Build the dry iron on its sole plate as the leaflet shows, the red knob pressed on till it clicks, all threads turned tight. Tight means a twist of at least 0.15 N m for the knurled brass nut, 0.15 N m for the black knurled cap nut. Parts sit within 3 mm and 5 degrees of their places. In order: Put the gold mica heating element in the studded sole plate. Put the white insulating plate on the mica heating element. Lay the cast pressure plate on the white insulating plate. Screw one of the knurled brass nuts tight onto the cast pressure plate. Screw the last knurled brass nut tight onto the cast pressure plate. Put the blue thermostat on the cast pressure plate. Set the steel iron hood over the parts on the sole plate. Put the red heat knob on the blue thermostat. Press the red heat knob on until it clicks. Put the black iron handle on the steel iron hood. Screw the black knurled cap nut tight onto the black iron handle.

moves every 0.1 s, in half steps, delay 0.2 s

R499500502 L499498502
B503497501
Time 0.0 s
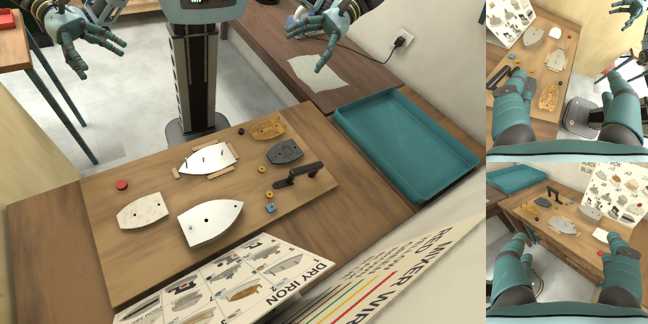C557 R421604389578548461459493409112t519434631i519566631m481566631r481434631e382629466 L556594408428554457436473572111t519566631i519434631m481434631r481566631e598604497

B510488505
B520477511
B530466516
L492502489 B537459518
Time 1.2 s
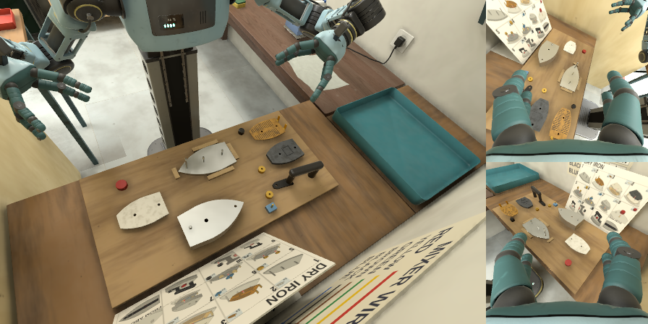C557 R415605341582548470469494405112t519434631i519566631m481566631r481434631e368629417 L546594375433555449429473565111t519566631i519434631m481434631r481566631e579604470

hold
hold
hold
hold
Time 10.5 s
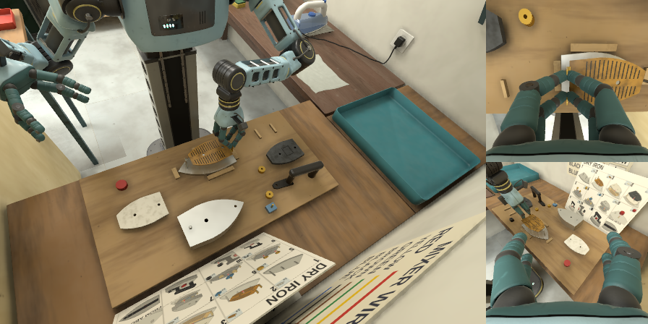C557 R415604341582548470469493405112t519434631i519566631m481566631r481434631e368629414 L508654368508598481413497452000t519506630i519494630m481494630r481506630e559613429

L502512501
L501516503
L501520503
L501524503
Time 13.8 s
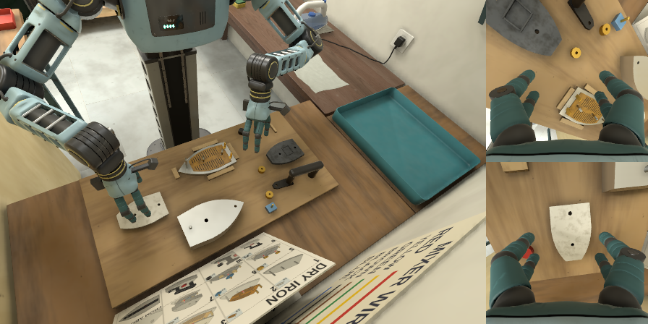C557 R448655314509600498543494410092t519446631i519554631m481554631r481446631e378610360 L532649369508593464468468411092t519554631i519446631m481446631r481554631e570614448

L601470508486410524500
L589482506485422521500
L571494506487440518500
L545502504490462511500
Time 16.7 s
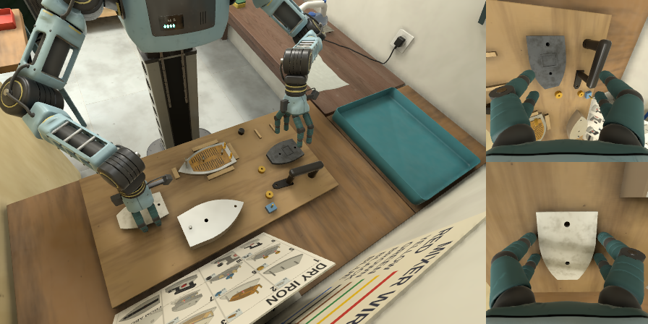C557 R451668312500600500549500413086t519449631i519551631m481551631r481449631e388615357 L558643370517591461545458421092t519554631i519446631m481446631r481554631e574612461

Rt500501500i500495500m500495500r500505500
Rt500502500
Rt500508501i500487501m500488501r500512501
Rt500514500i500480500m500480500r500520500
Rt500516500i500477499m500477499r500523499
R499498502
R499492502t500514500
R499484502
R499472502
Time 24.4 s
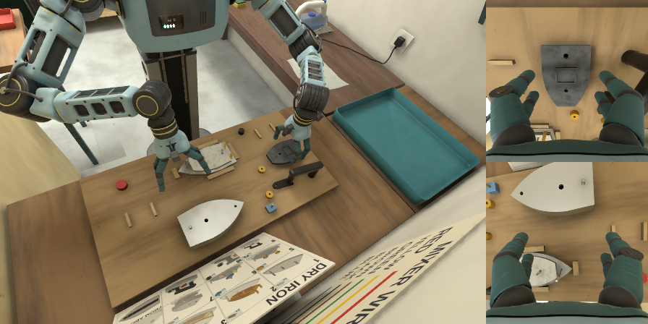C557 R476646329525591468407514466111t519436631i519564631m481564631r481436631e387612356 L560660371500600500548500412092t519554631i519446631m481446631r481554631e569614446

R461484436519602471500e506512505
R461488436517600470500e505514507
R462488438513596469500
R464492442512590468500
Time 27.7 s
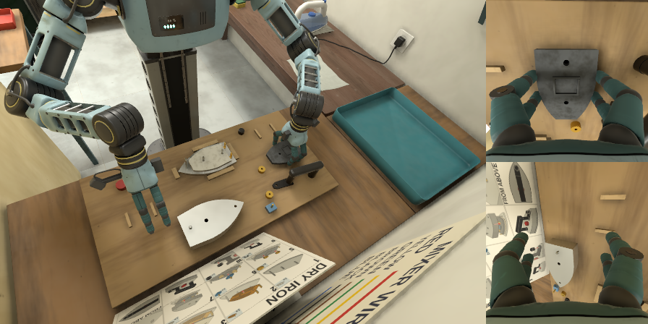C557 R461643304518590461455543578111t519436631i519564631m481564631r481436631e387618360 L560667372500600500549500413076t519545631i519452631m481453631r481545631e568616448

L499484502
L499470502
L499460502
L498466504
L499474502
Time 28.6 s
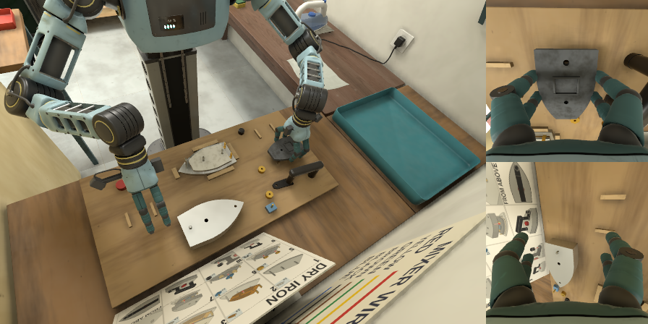C557 R461643304518590461455543578111t519436631i519564631m481564631r481436631e387618360 L560662372500600500549500413076t519545631i519452631m481453631r481545631e569615448

L461474494
L424470487
L393472482e476504454
L366476478e470500443
L353478476499502502500e470488431
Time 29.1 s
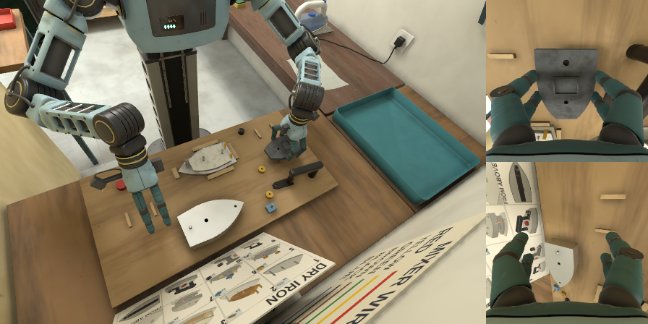C557 R461643304518590461455543578111t519436631i519564631m481564631r481436631e387618360 L553659370500600500549499413076t519545631i519452631m481453631r481545631e567616444

L348482473e464484424
L347484475e458480419
L350488474e444490420
L353490476e438486422
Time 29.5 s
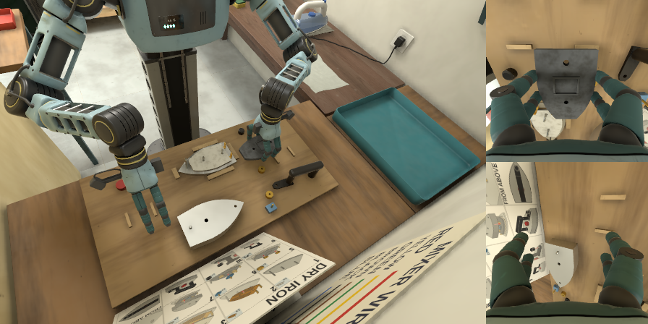C557 R461643304518590461455543578111t519436631i519564631m481564631r481436631e387618360 L531656366500600499549499413076t519545631i519452631m481453631r481545631e563615435

L369494479e438484431
L388498482e443486445
L417504487
L442508491
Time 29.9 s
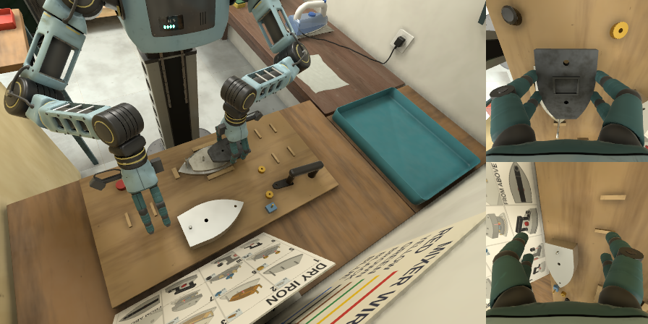C557 R461643304518590461455543578111t519436631i519564631m481564631r481436631e387618360 L504655361500600500549499413076t519545631i519452631m481453631r481545631e550612420

L468506497
hold
L496498503
hold
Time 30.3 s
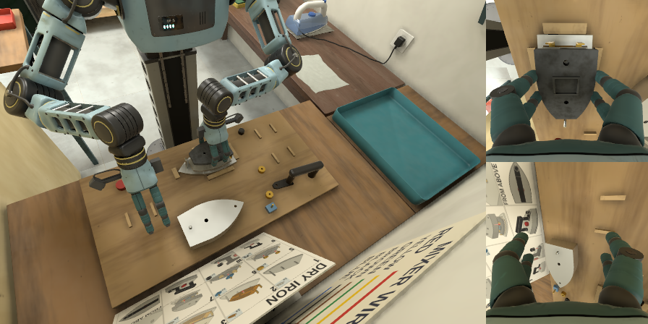C557 R461643304518590461455543578111t519436631i519564631m481564631r481436631e387618360 L495657360500600500548500413076t519545631i519452631m481453631r481545631e546612416

L501496503499500502500
hold
L501496503
L502500505499500502500
L502504505
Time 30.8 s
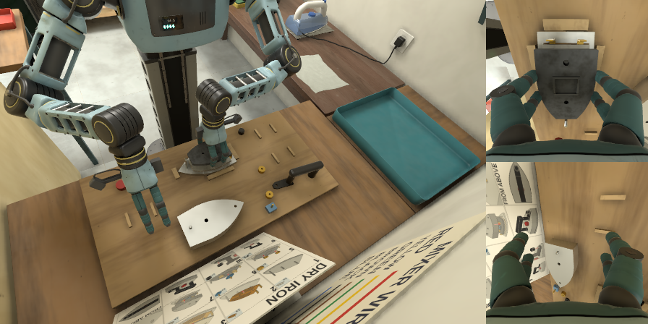C557 R461643304518590461455543578111t519436631i519564631m481564631r481436631e387618360 L494657359499600499548500413076t519545631i519452631m481453631r481545631e545613417

L502508505
L503512504
L501516503
L501520503
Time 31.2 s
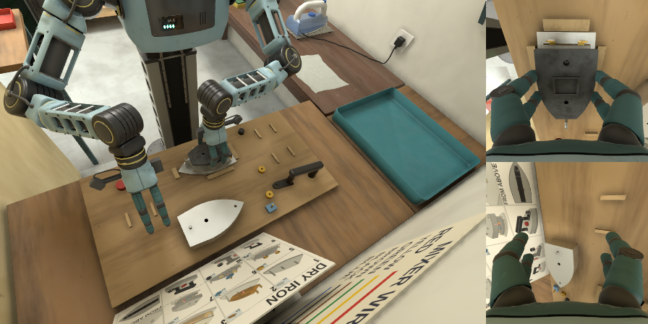C557 R461643304518590461455543578111t519436631i519564631m481564631r481436631e387618360 L494659360499600499548500413076t519545631i519452631m481453631r481545631e546613417

L500520504
L500518504
L501514503
L501508503
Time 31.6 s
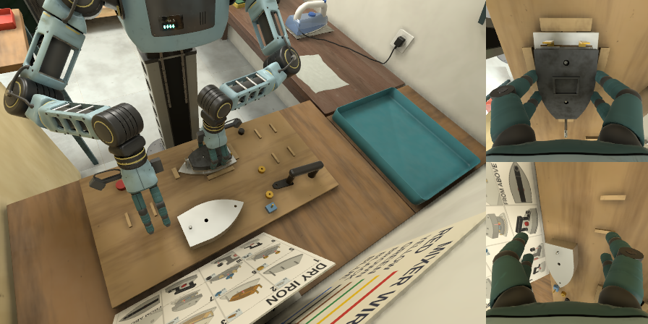C557 R461643304518590461455543578111t519436631i519564631m481564631r481436631e387618360 L495663360499600499548500413076t519545631i519452631m481453631r481545631e545614418

hold
L501498503
hold
hold
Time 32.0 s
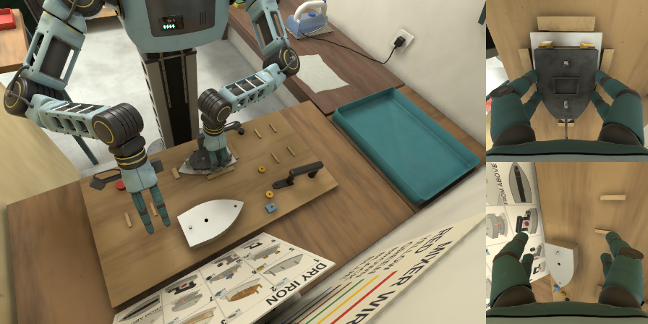C557 R461643304518590461455543578111t519436631i519564631m481564631r481436631e387618360 L495665360499600499548500413076t519545631i519452631m481453631r481545631e545615418

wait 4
L501498503t500488500i500519500m500519500r500482499
Lt500500499i500500499m500499500r500499500
Lt500502500i500498500m500498500r500502500
Lt500504500i500496500m500496500r500504500
Lt500508501i500494501m500494500r500507500
Lr500507500
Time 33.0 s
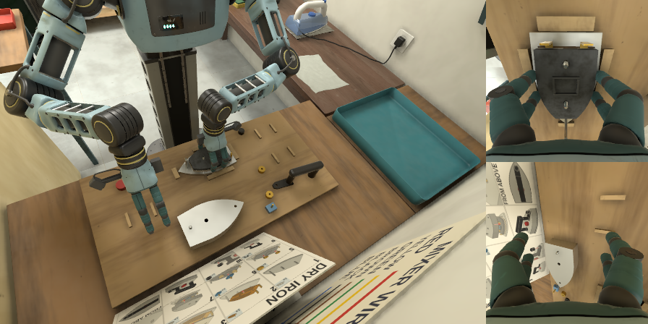C557 R461643304518590461455543578111t519436631i519564631m481564631r481436631e387618360 L495665360499600499548500413081t519547630i519450631m481450631r481547631e545615418

Lt500504500i500499500m500498500r500504500
Lt499500500
Lt500499500i500502500m500501500
hold
hold
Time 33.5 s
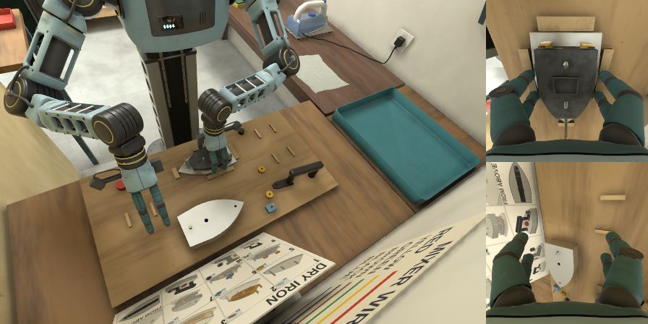C557 R461643304518590461455543578111t519436631i519564631m481564631r481436631e387618360 L495665360499600499548500413090t519553631i519447631m481446631r481553631e545615418

L501498503
L501486503
L501466503
L510452498491488500500
L528450489479468503500
L547460479463444506500t500488500i500511500m500512500r500489500
L562472470456424512500
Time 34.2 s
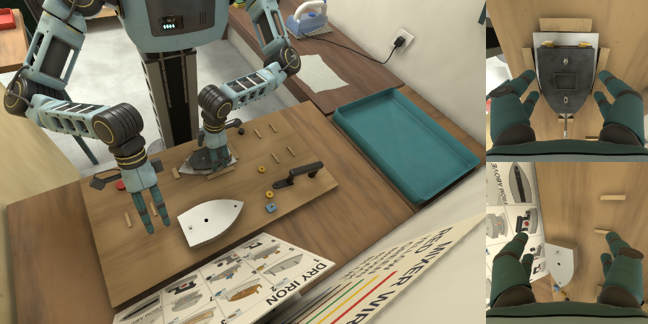C557 R461643304518590461455543578111t519436631i519564631m481564631r481436631e387618360 L495661360499600498550499413090t519553631i519447631m481447631r481553631e546614418

L569482465453414517500t500488500i500511500m500511500r500489500
L575490462457408523500t500488500i500511500m500511500r500489500
L577494458463408529500t500488500i500511500m500512500r500489500
L578496456472406533500t500488500i500511500m500512500r500489500
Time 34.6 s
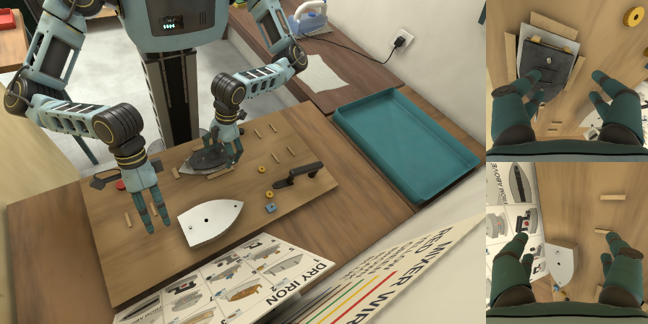C557 R461643304518590461455543578111t519436631i519564631m481564631r481436631e387618360 L504655354498597475579486440069t519542631i519456631m481457631r481543631e554616425

L579498454480406535500t500489500i500512500m500512500r500488500
L580500453489404535500t500495500i500512500m500510500r500489500
L580502451497404532500t500495500i500506500m500506500r500494500
L580504453506404528500t500499499i500502499m500502499r500498499
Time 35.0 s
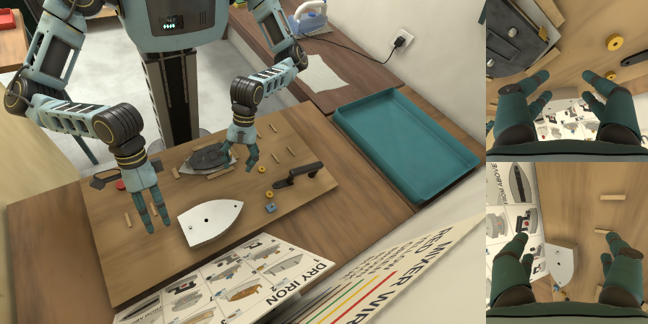C557 R461643304518590461455543578111t519436631i519564631m481564631r481436631e387618360 L517654346500591458600496492043t519528631i519468632m481470631r481531632e556620433

L578504452512404521500t500492498i500509497m500509497r500490497
L575506453517404515500t500499500i500502500m500502500r500498500
L568508453521406506500r500499500
L563512455522410500500i500498501
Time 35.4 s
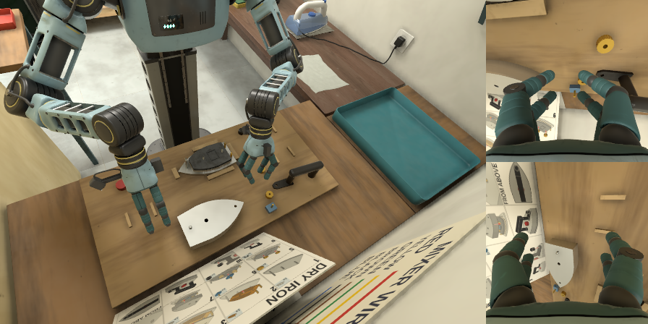C557 R461643304518590461455543578111t519436631i519564631m481564631r481436631e387618360 L532655337509592463584513553027t519521630i519478630m481478630r481522630e550620427

L552516463521422493500e444434416
L540522473516438490500e451436433
L528518485509460491500
L513510496505478494500
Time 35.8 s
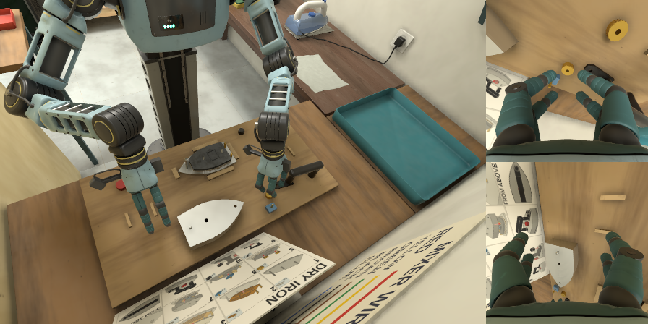C557 R461643304518590461455543578111t519436631i519564631m481564631r481436631e387618360 L542658330521596481552506585029t519523631i519477631m481477631r481522631e543614416

hold
L501498503
hold
hold
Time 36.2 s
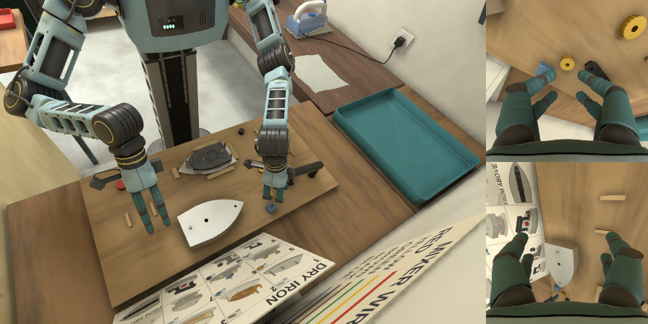C557 R461643304518590461455543578111t519436631i519564631m481564631r481436631e387618360 L546660328527596490535499594029t519523631i519477631m481477631r481523631e538607410

L500506504497502501500
L500514504
L500524504
L500528504
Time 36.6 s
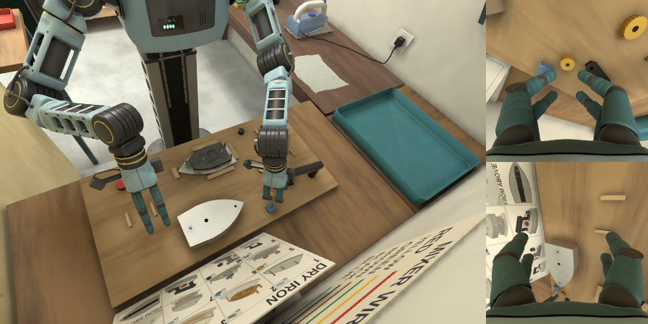C557 R461643304518590461455543578111t519436631i519564631m481564631r481436631e387618360 L546661328527596489536500593029t519523631i519477631m481477631r481523631e539608410

L498528504
L498522504
L500514504
hold
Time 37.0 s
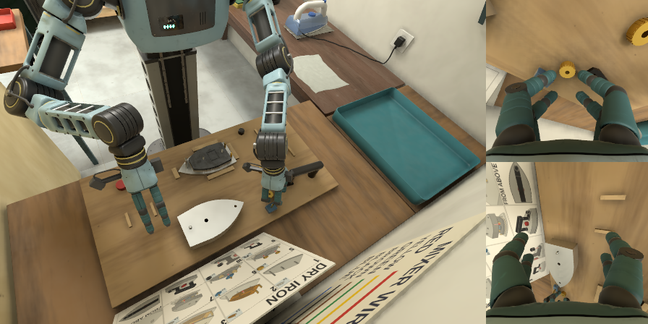C557 R461643304518590461455543578111t519436631i519564631m481564631r481436631e387618360 L546666328527596489536500593029t519523631i519477631m481477631r481523631e538609410

hold
L501498503t500495500i500505500m500505500r500496500
hold
Lt500495500i500505500m500506500r500496500
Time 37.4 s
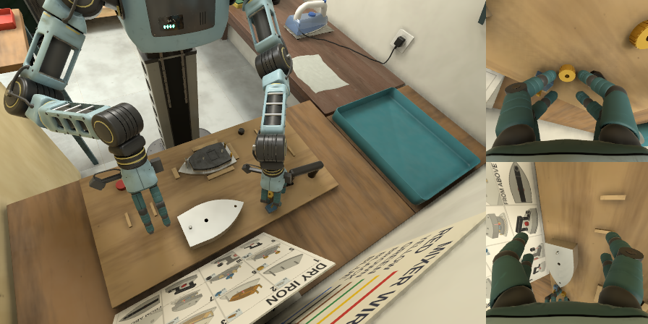C557 R461643304518590461455543578111t519436631i519564631m481564631r481436631e387618360 L546667328527596489536500593029t519523631i519477631m481477631r481523631e537609411

Lt500495500i500505500m500505500r500496500
Lt499500500m500504500r500496500
Lt500497499i500505498m500504498r500497499
Lt500493497i500512496m500510496r500490497
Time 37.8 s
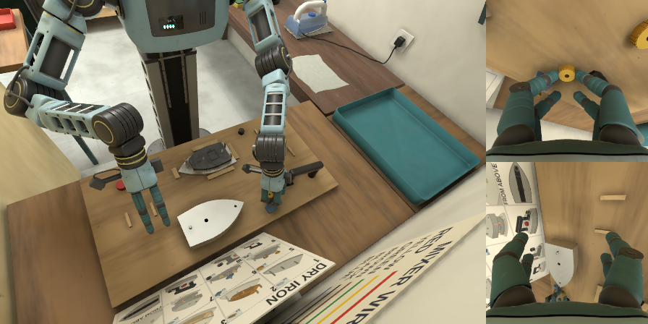C557 R461643304518590461455543578111t519436631i519564631m481564631r481436631e387618360 L546667328527596489536500593019t519517631i519482631m481484631r481518631e537609410

Lt500487495i500518492m500516492r500484493
Lt500487495i500519492m500515493r500485493
L500492504t500487495i500520492m500511495r500489495
L500486504
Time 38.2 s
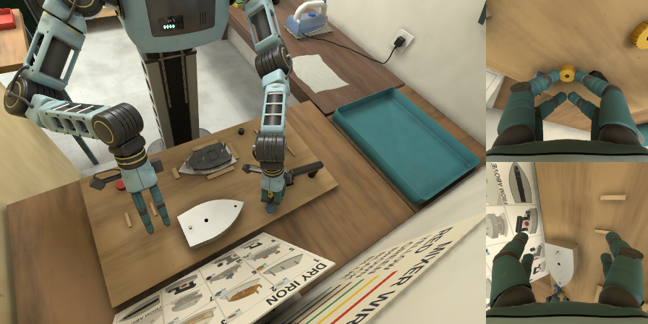C557 R461643304518590461455543578111t519436631i519564631m481564631r481436631e387618360 L546667328527596489536500593017t518516630i519483631m481494627r481507627e537609410

L500474504m500508497r500492497
L501468503
L501472503
hold
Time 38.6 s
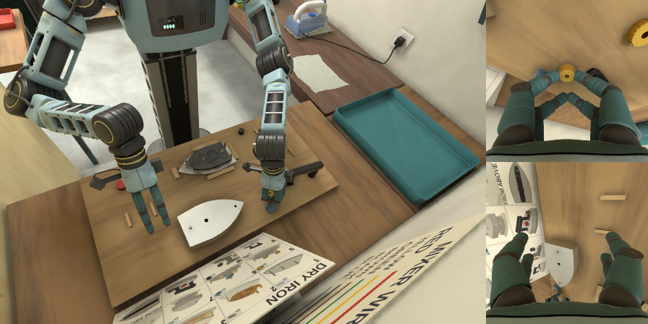C557 R461643304518590461455543578111t519436631i519564631m481564631r481436631e387618360 L546664328527596489536500593016t519516630i519483631m481495627r481507627e538609411

hold
hold
hold
L488486514500506500500
L471476526500512500500
